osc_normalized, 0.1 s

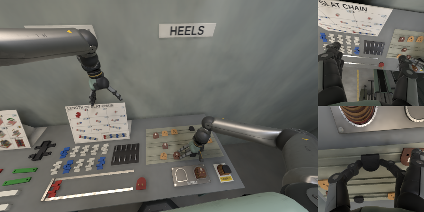R 405 -285 847, 0 1 -100, 3 100 1, 36, tips 0 -28 144, 23 91 138, 0 25 146, -23 91 138. L 641 221 1196, 0 0 -100, 0 -100 0, 126, tips 0 76 145, 23 -74 147, 0 -74 147, -23 -74 147. Base. Camera 138 -12 1593, 71 -10 -69, -14 -99 0

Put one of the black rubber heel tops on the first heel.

[-0.106, -0.010, 0.054, 0.000, 0.000, 0.000, 0.67, 0.000, 0.000, 0.000, 0.000, -0.014, 0.009, 0.000, 0.000, 0.000, 0.000, -0.014, 0.009, 0.000, 0.000, 0.000, 0.000, 0.000, 0.000, -1.00, 0.000, 0.000, 0.000, 0.000, 0.000, 0.000, 0.000, 0.000, 0.000, 0.000, 0.000, 0.000, 0.000, 0.000, 0.000]
